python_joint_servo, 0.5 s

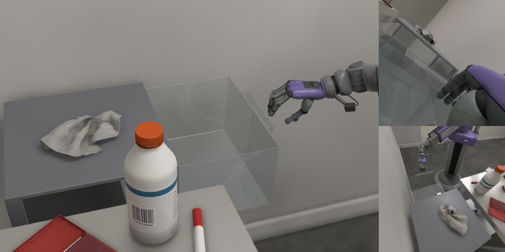R joints 34 64 78 78 -58 -109, 626 -165 170, 44 24 -87, 73 46 50, 42, tips 15 19 122, 21 76 122, 4 76 123, -13 77 119, -28 79 107. Torso joints 696. Camera 282 907 942, 41 -69 -60, -85 -52 1
arm.servo_j([0.591, 1.109, 0.078, 1.363, -1.019, -1.909])
arm.gripper.move(0.042)
arm.move_thumb(0.015, 0.019, 0.122)
arm.move_index(0.021, 0.076, 0.122)
arm.move_middle(0.004, 0.076, 0.123)
arm.move_ring(-0.013, 0.077, 0.119)
arm.move_little(-0.028, 0.079, 0.107)
torso.move(0.696)

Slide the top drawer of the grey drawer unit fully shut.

arm.servo_j([0.529, 1.112, 0.081, 1.381, -0.965, -1.891])
arm.move_thumb(0.014, 0.019, 0.121)
